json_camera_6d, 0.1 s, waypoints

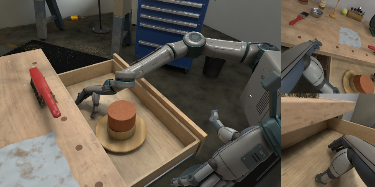R -233 63 820, -43 87 22, -79 -49 37, 86, tips 15 0 124, 21 99 120, 4 102 124, -12 106 119, -28 102 98. L 103 105 398, -52 2 86, 58 -73 37, 93, tips 15 37 105, 21 -130 99, 4 -132 103, -13 -133 99, -32 -124 77. Camera 621, 7 -76 -65
{"right": {"position": [-0.233, 0.063, 0.820], "rotation": [-0.430, 0.020, -0.903, -0.793, -0.486, 0.367], "gripper": 0.086, "thumb": [0.015, 0.000, 0.124], "index": [0.021, 0.099, 0.120], "middle": [0.004, 0.102, 0.124], "ring": [-0.012, 0.106, 0.119], "little": [-0.028, 0.102, 0.098]}, "left": {"position": [0.103, 0.105, 0.398], "rotation": [-0.631, -0.686, -0.363, 0.579, -0.727, 0.368], "gripper": 0.093, "thumb": [0.015, 0.037, 0.105], "index": [0.021, -0.130, 0.099], "middle": [0.004, -0.132, 0.103], "ring": [-0.013, -0.133, 0.099], "little": [-0.032, -0.124, 0.077]}}

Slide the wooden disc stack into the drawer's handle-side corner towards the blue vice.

{"right": {"position": [-0.233, 0.065, 0.821], "rotation": [-0.437, 0.007, -0.900, -0.783, -0.496, 0.376], "gripper": 0.093, "thumb": [0.015, -0.010, 0.123], "index": [0.021, 0.104, 0.119], "middle": [0.004, 0.105, 0.123], "ring": [-0.012, 0.106, 0.119], "little": [-0.028, 0.102, 0.098]}, "left": {"position": [0.103, 0.105, 0.399], "rotation": [-0.630, -0.686, -0.363, 0.580, -0.727, 0.368], "gripper": 0.093, "thumb": [0.015, 0.037, 0.105], "index": [0.021, -0.131, 0.099], "middle": [0.004, -0.132, 0.103], "ring": [-0.013, -0.132, 0.099], "little": [-0.032, -0.124, 0.077]}}
